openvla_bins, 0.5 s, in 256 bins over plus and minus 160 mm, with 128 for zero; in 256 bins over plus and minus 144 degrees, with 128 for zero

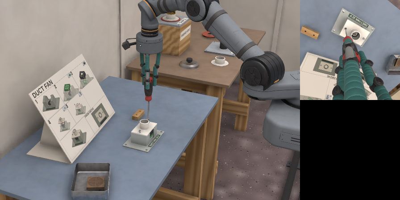R -5 -65 1757, -2 89 46, 75 31 -58, 31. Base. Camera 1792, 2 -89 -45

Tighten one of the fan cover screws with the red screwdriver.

126 125 127 128 134 131 0 128 128 128
